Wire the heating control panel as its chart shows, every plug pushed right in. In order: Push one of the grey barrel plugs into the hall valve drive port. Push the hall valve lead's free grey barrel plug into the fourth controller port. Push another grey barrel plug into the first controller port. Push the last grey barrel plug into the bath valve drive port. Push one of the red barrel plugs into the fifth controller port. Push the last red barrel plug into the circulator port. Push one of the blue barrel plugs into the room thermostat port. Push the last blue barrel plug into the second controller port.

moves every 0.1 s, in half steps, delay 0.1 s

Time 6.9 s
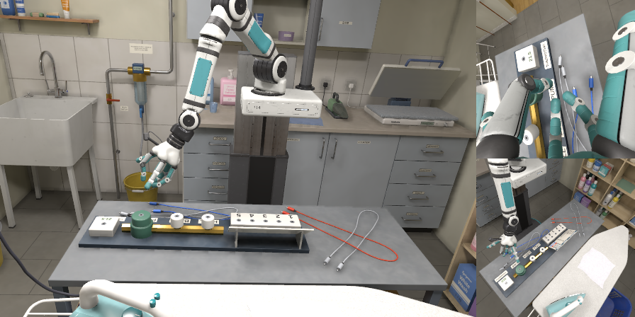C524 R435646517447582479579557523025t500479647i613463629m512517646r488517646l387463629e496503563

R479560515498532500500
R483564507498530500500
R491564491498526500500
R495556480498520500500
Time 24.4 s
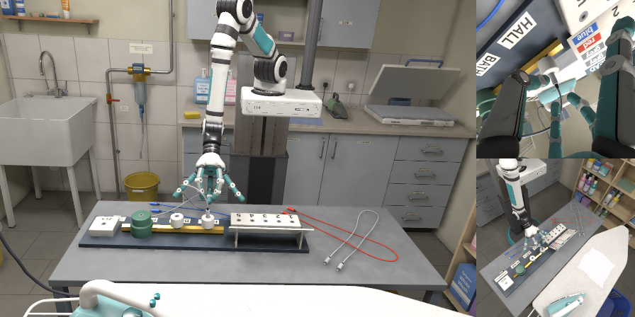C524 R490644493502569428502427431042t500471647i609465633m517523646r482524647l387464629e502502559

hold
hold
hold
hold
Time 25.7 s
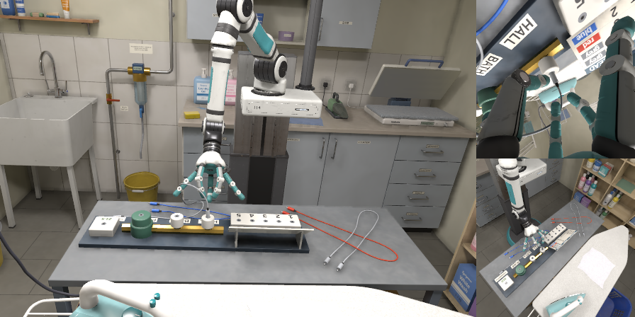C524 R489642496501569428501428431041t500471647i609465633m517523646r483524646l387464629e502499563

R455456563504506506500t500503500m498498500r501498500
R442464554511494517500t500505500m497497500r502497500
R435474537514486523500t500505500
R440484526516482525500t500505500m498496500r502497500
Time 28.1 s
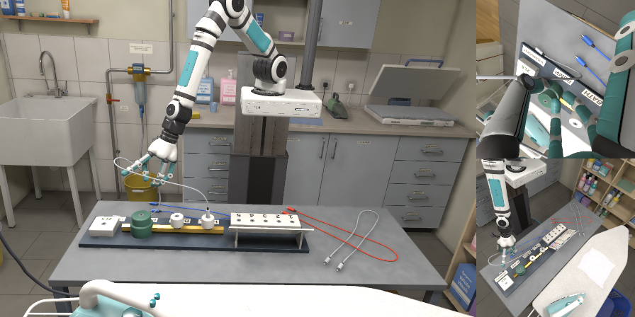C524 R437643513464590475588524459026t500479646i613463629m512517647r488517646l389464631e495501567

R474524498519478519500
R476528498521478520500
R474532496521478522500
R476536496519478521500
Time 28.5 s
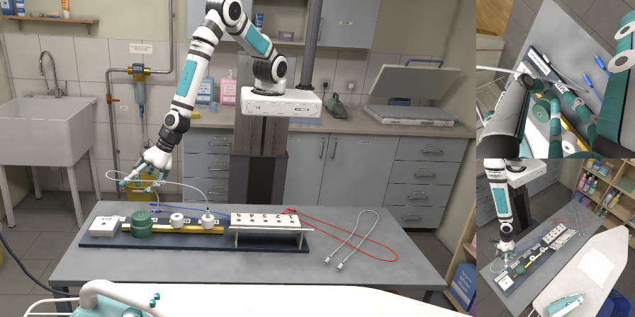C524 R431650512454587482588542480026t500479646i613463629m512517647r488517646l389464631e493508561

R478540498519478517500
R480542499517480515500
R486536499513486513500
R492526499507490509500
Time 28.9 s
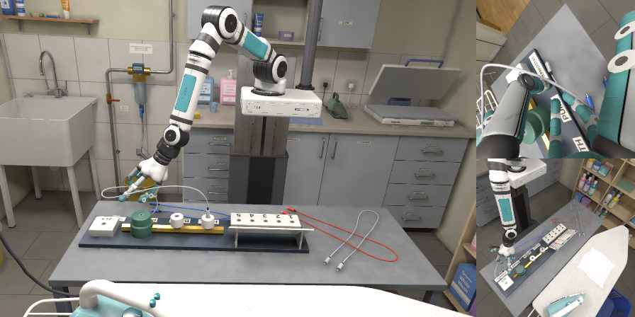C524 R425659512446583486584554500026t500479646i613463629m512517647r488517646l389464631e490518556

R496514500504494504500
hold
hold
hold
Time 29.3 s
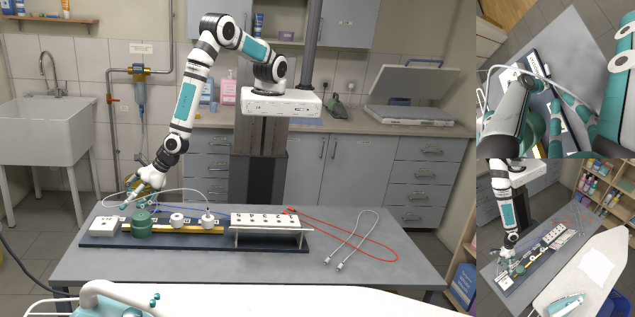C524 R424662511444582486582557505026t500479646i613463629m512517647r488517646l389464631e489520556

R494500498500502500500
R485502491498504502500
R473504486496508502500
R463504481496510502500
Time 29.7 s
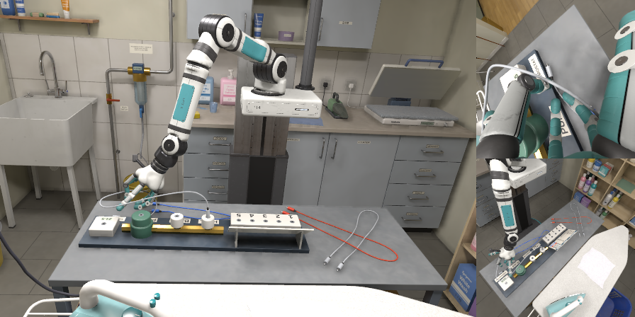C524 R421662509443581487582557501026t500479646i613463629m512517647r488517646l389464631e488522555

R459506481496512502500
R459504479496512502500
R459504479496512502500
R463504481496508502500
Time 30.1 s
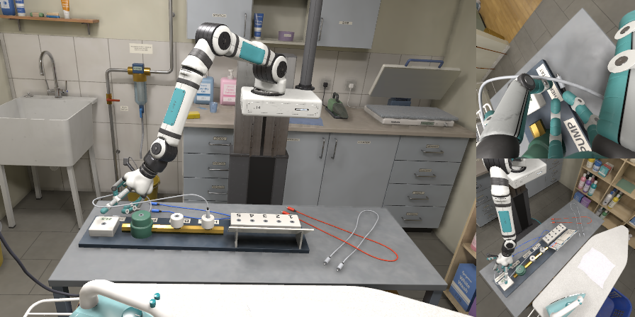C524 R411664504441580490581558492026t500479646i613463629m512517647r488517646l389464631e486529554

R479512490496504500500
R494518498498502500500
R500514500
R502508502
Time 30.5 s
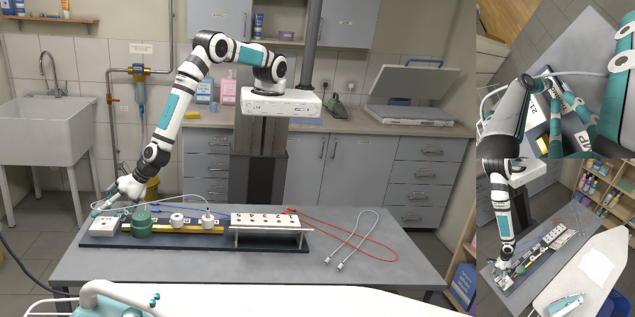C524 R408668503441580490581558490026t500479646i613463629m512517647r488517646l389464631e484534553

R502502506
R503500510
R503498514
R501498518
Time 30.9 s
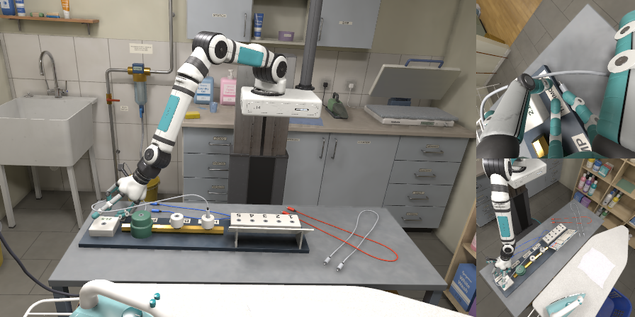C524 R408668504441580490581558490026t500479646i613463629m512517647r488517646l389464631e484534553

R500500522
R500502524
R500502524
R500504522t500498500m501502500r499502501
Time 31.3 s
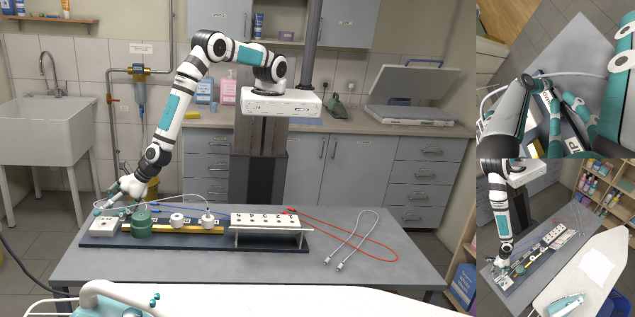C524 R408669509441580490581558490025t500479646i613463629m512517647r488517646l389464631e483533555

R501502518t500497500m502503499r498503500
R499502518502500502500t500497500
R506502523505502508500m502502500r498503500
R516504525511504517500
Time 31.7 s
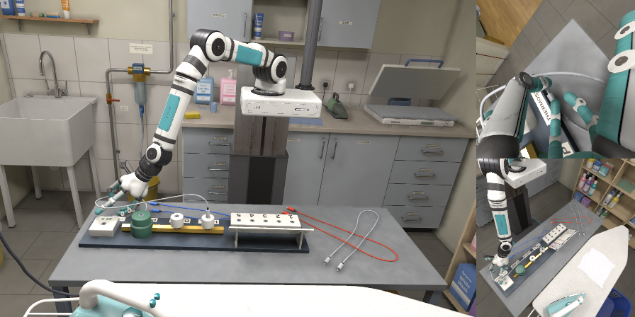C524 R408670513439579492579560490031t500476646i613463629m514519646r486519646l389464631e482533556

R522500526513504521500
R522498526513504521500t500501500m499499500r501499500
R516500525513504521500m499500500r500501500
R513502521511504517500t500504499i498501502m498497499r502498499l499500499
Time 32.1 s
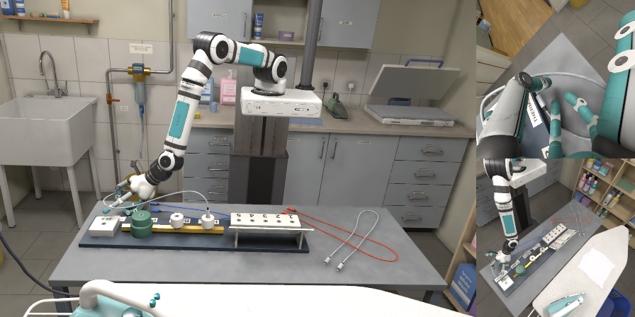C524 R412670518428569501569572495031t500476646i613463629m514519646r486520646l389464631e486535552

R509500515507504511500t500501500i499500500m499499500r500499500l498500498
R505498508504502506500m501500500r500499500
Rt500502499i500500501m499498499r501498499l498499498
R502498502500500502500t500500501i501500499m500499500r500500501l497499497
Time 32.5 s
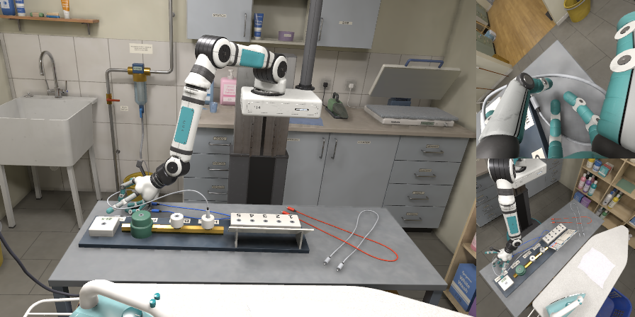C524 R413671520424565504565576496029t500478646i612464629m513518646r486519646l390465632e487537550

Rt500499500i501500500m500501500r500501500
Rt500502499i499500501m499499499r501499499l498499498
Rt500497500i500499500m501503500r500501500l497499497
R502490500500498496500t500496501m502503501r498502501
R506482498499494492500t500495501i501500499
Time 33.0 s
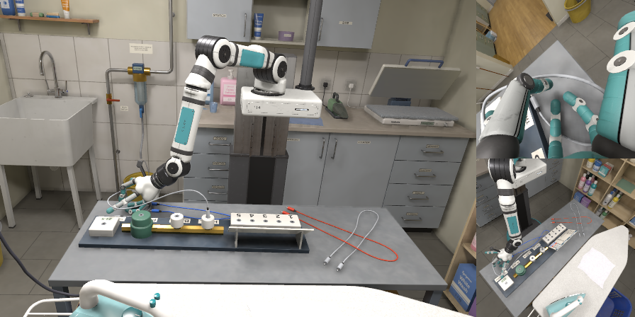C524 R413671520424565504565576497029t500478646i612463630m513518646r487519646l389464631e487536550

R511480489499488484500m502502501
R517482481500480478500
R520484475498476476500
R522492477498476474500
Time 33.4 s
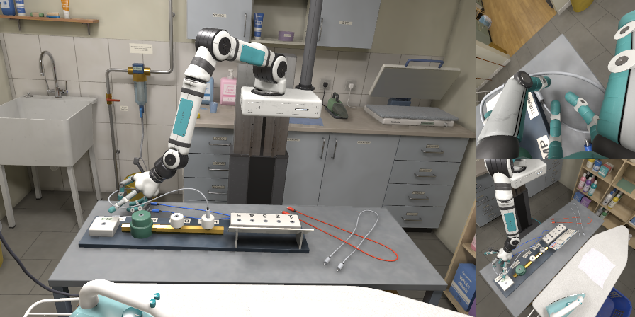C524 R415667516433574495574567504035t500474647i613463629m515521647r485520647l389464631e486528554

R522498477498478476500
R520500479497480480500
R515504485497486488500
R509506493499492492500
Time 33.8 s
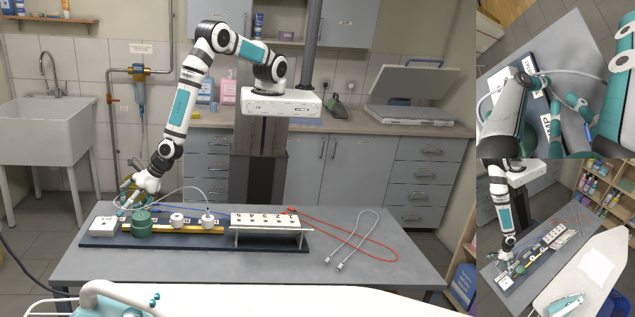C524 R420667511447584485582555516035t500474647i613463629m515521647r485521647l389464631e485525556

hold
hold
hold
R496506502
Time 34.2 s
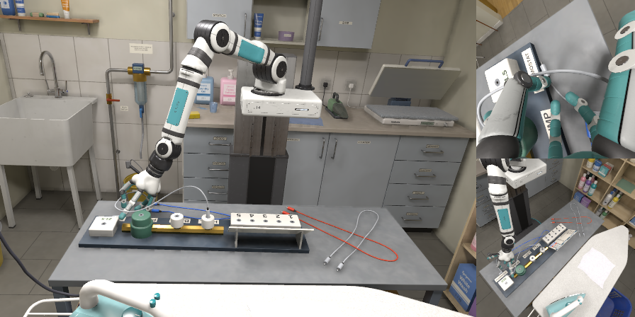C524 R421669510450585484583553517035t500474647i613463629m515521647r485521647l389464631e485525556

R492512501
R494510502
R498506502
R492502501
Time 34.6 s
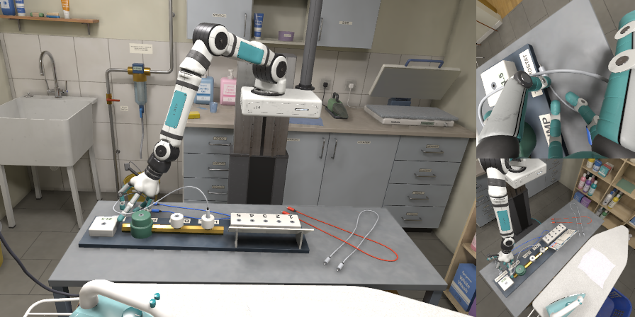C524 R419671510450585484583553517035t500474647i613463629m515521647r485520647l389464631e484528556

R482498501t500502500m499498500r501499500
R478498500t500505500m497496500r503496500
R478498500t500503499i499500501m498497499r502497499l499500499
R482500503t500506498i495501504m496495498r503495498l502500501
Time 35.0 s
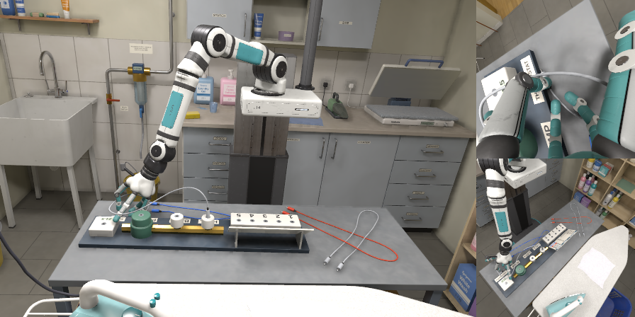C524 R414671510450585484583553517029t500478646i613463629m513518647r487518647l389464631e482530557

R486500503t500505498i494502505m497496498r503495498l504501504
R492498501i494502505l505502504
Ri494502505m498498499l504501503
Rt500502499i494502505m498498499r502498499l504501503
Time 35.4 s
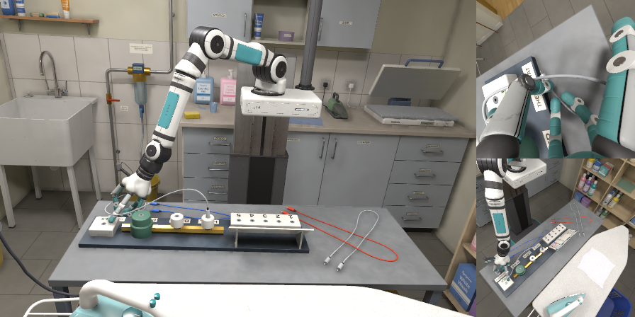C524 R412672510450585484583553517019t500482644i606465634m511515645r489514645l396466637e481531557

Ri494502504l505502504
Rt500501500i494502504m500499500r501500500l504502503
Ri494502504l502501501
Rt500495503i512496491m503504502r497504502l488496489
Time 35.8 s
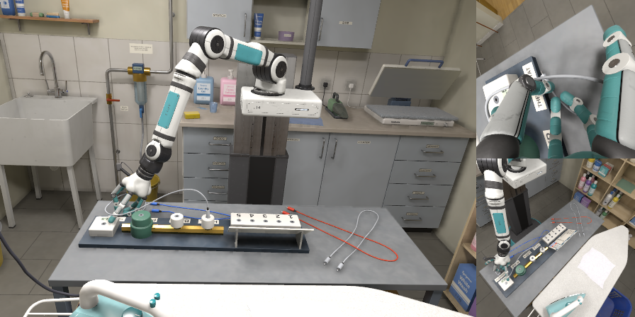C524 R412671510450585483583553517016t500484644i599468639m510513645r491513645l398467638e481531557

hold
Rl488496490
Rl496499496
Rl499500500
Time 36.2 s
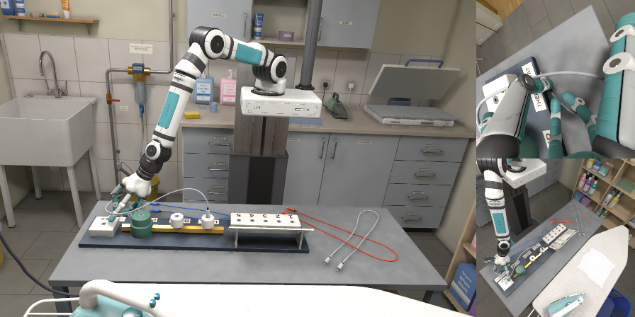C524 R412671510450585484583553517025t500479647i612464630m512517646r488516646l386463628e481531557

Ri501500499
R500498502t500498500m501502501r498502501
R496496500l501500501
R496496500r498502501
Ri502499498m501501500
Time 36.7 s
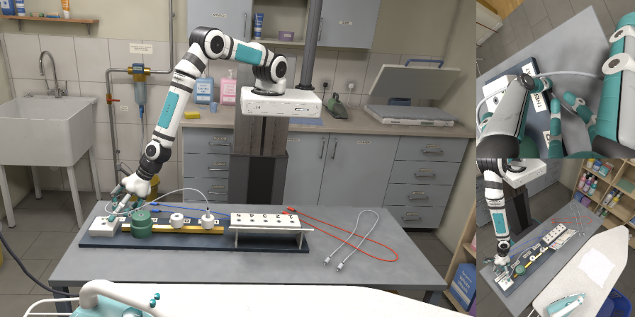C524 R411671510450585484583553517028t500477647i611464631m513518647r487517646l387463629e481531557

R500498504r499502500
R495496508
R493496516i501500499
R490498523498500504500
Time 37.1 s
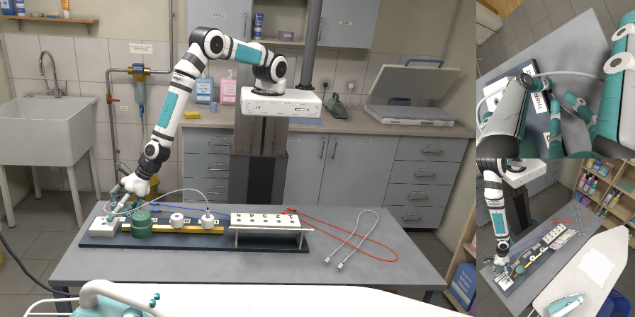C524 R411671511450585484583553517030t500477647i613463629m514519647r486519646l387463629e480531558

R488498527499500508500
R490498527499502516500
R492498524498504522500
R492498522498502524500
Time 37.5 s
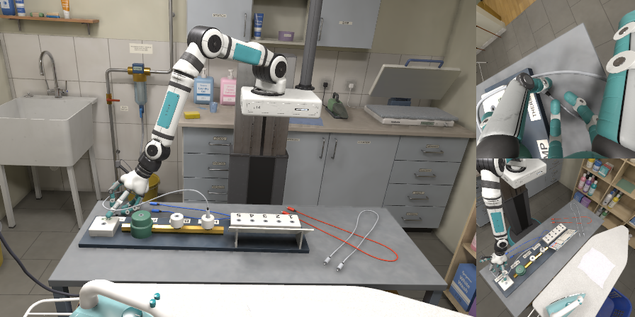C524 R408671516443580483579560516030t500477647i613463629m514519647r486519646l387463629e479531559

R491496519498502524500r501501501
R489498519498504524500
R487498517499504520500
R489498513499502516500
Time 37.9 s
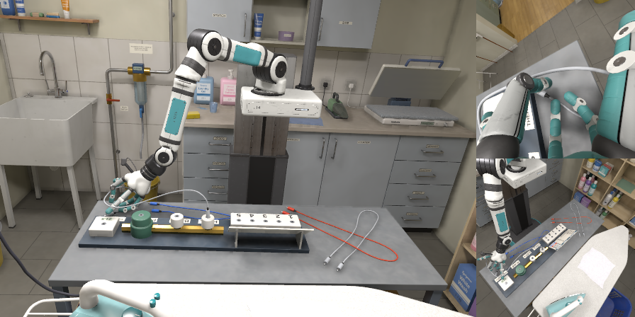C524 R405671520429569484568573514030t500477647i613463629m514519647r486519647l387463629e479534558

R491498507499500510500r501501500
hold
hold
R500498502
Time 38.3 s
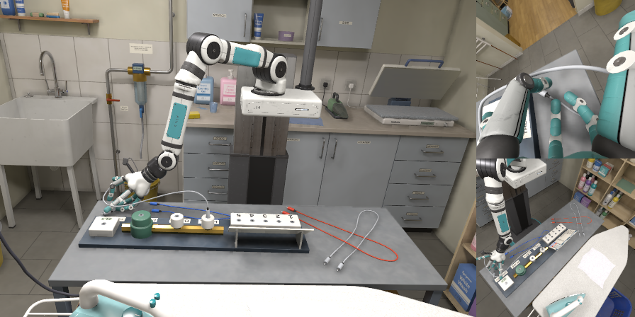C524 R403670521425565484563576513030t500477647i613463629m514519647r487519647l387463629e478536558

hold
hold
hold
Rr500501500
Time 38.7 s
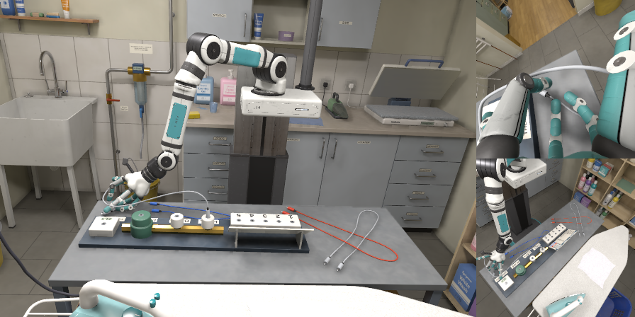C524 R403670521425565484563576513030t500477647i613463629m514519647r487519647l387463629e478536558

hold
R502496500498498500500r499501500
R502496496494496498500t500502500m499498500r500499500
R499496492492492495500t500503499i499500501m498498499
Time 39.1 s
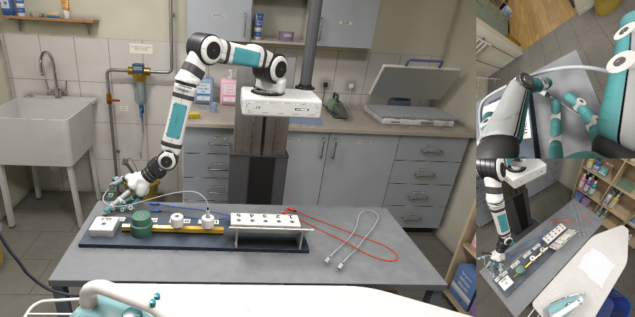C524 R403670520426565482563576513030t500477647i613463629m514519647r487519646l387463629e478535559

R497498488490490495500t500506497i496501503m497495497r503495498l504501503
R497498486488488495500t500508496i494502505m496494497r504494497l506502505
R497498488490488493500i494502505l506502505
R499496492492492495500i494502505l506502505
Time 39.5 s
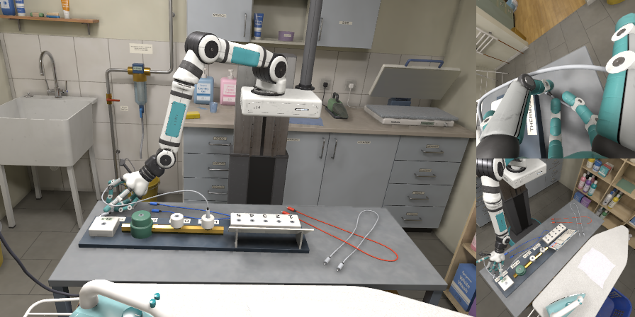C524 R402670517430566472565575512018t500484644i609465633m510514644r490514644l392465633e476535561

R500496496494496498500t500494503i505498496m502504502r498503502l495499496
Rr497504503
Rt500494503
Rl497499497
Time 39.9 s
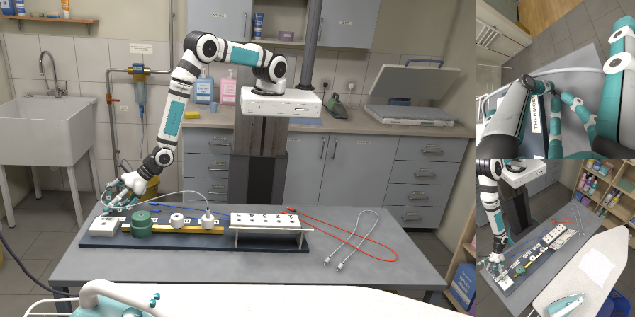C524 R402670516432566468567574512023t500480646i612464630m511516646r489516646l389464631e475535562

Rm501501501
R500498500500498500500
R495500490500496500500
R489502481500494500500
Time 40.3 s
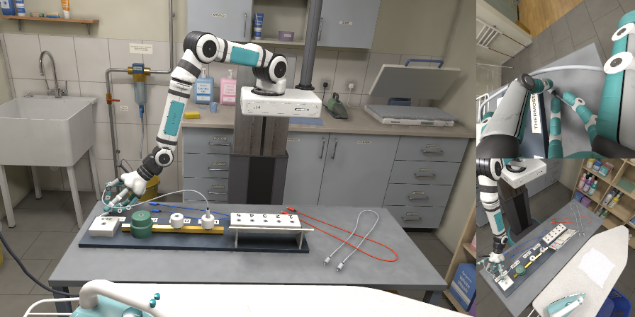C524 R401670515433567467567574513026t500479646i613463629m512517647r488517647l387464629e475536562

R491502483
R493500491
R494502496
R494504498t500501500m499500500r501499500
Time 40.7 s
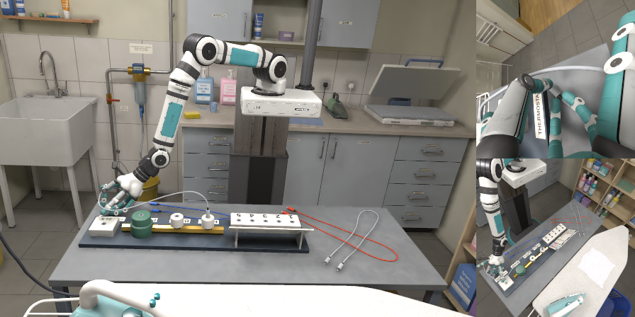C524 R399671512434567466566573514024t500479646i613463629m512515646r488517647l387464629e475538562

R500508500t500505500m497498501r503496500
R506512500t500508500m495495501r505493500
R506512500t500505500m497499501r503496500
Rt500505500m496500501r503496500
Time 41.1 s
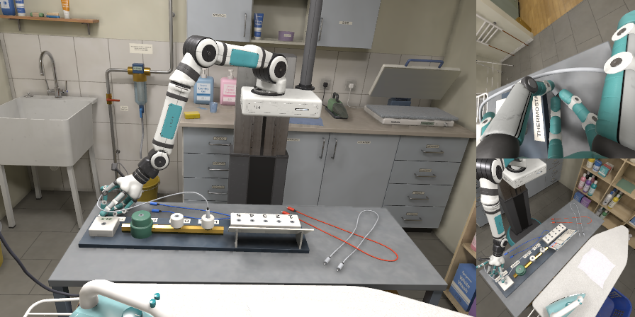C524 R399673512434567466566573515010t500486647i613463629m509507645r491511647l387464629e475539561

Rt500501500m498503501
Rt500504498i499501501m497501500r504497498l502501502
Rt500506497i496501504m495499499r505496497l505501504
R502498502t500506497i494502505m495499499l506502505
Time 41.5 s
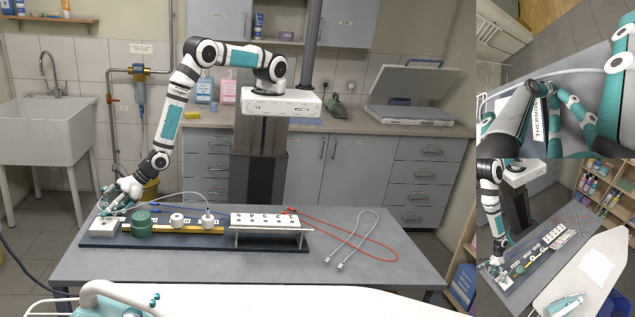C524 R399673512434567466567573515005t500490645i611464631m508505645r491509646l389464630e475539561

Rt500505498i494502505m495499499r505496497l506502505
R500494502i494502505m495499498r506496497l506502505
Rt500501500i494502505m496500499r505498498l506502505
R502492502i494502505r505498498l506502504
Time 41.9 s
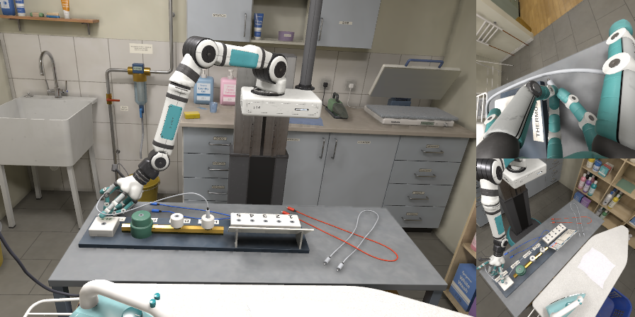C524 R399673511434567466566573514002t500493644i605466636m508504645r492507646l396466636e475539561

Rt500501499i496501503m495499498r505497497l506502504
R502492502t500503499i499501501r506496497l507502504
R502488502t500503498i499500500m494498497l507502504
R502482502i500500499l507502504
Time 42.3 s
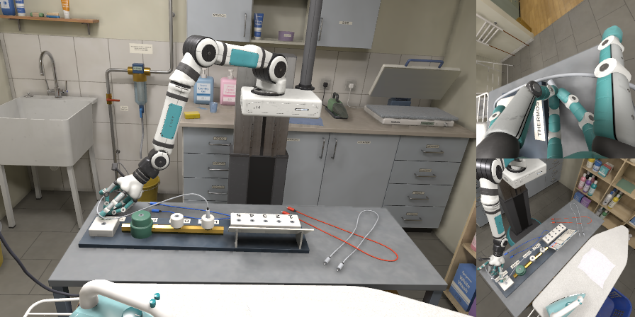C524 R399671511433567466566573514001t500494644i600467640m508505645r492507646l404469641e475538561

R502474502t500496503i512496489m499504502r502502501l484495488
R502468502m498505502l483494488
R502466502i510497492m498505502r503502501
R502470502r501501500l493498494
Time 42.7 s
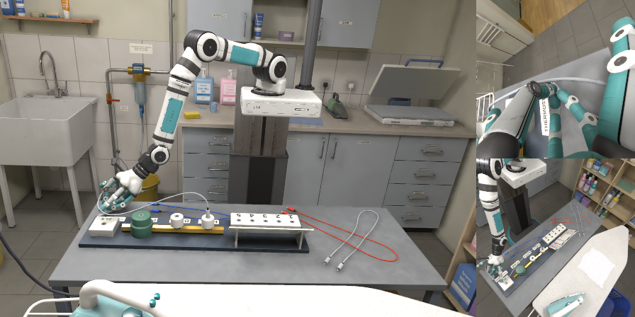C524 R399666512434567466566573514005t500490647i611464630m507508647r493509647l390464632e476533562

R500480500i502500499m499500500r501499499l497499497
Ri501500499
hold
Rm499500499
R504498502500498502500t500499499m500501499r500501499
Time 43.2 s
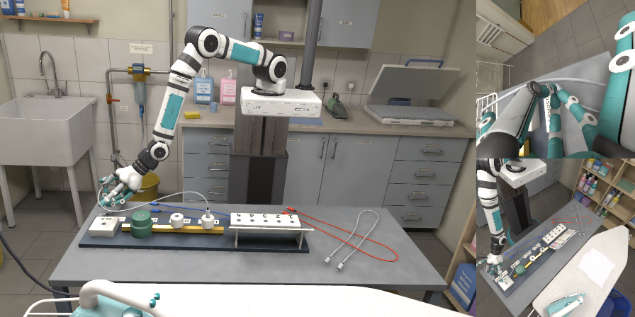C524 R399663511434567466566573514005t500489647i612464629m507508647r493509647l388463629e476531562

R506498504507490509500t500495500m502504500r498503500
R508500507513484513500t500492500m504507500r496506500
R510500507509488509500t500491500m505508500r495507500
R512502507
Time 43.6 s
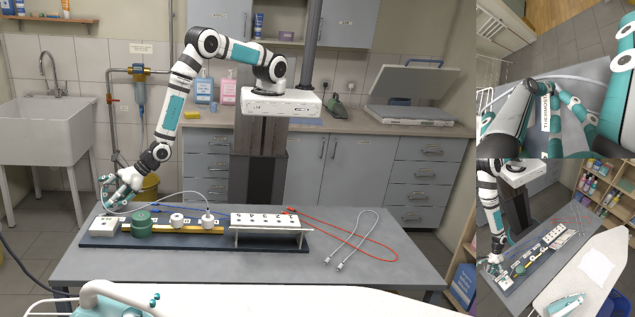C524 R400664512432565465560576524018t500482647i613464629m510514646r490513647l388463629e476531562

R512502507500500502500r498504500
R512502507
R510500505
R506498504
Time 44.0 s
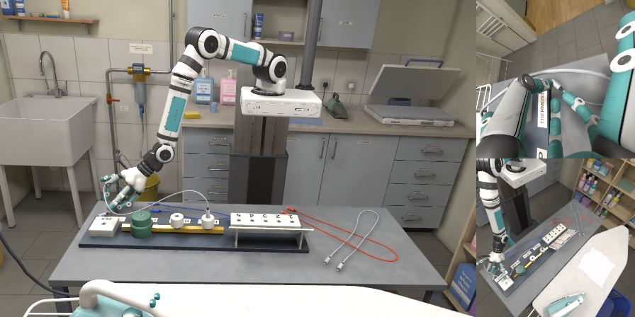C524 R402665513432564465559577525025t500479646i613464629m512517647r488517647l388463629e477531562

R504498504
R502498502
hold
hold
R490506501500498500500
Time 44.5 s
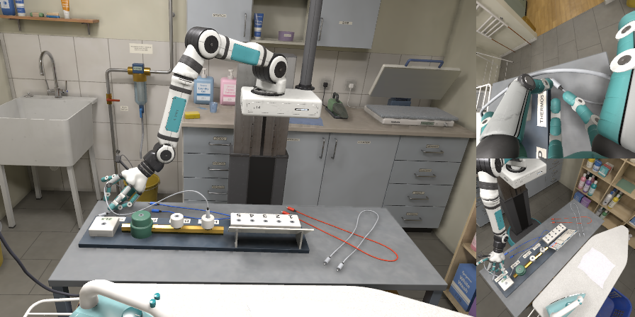C524 R403665513432564465559577524025t500479646i613464629m512517647r488517647l388463629e477532562

R478516500
R480520499
R490518497
R498514498
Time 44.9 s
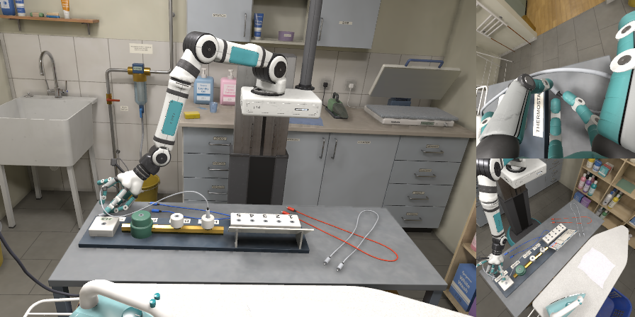C524 R398669512432564464559576525025t500479646i613464629m512517647r488517647l388463629e475537562

R502506498
R504502496
R506500496
R509500493
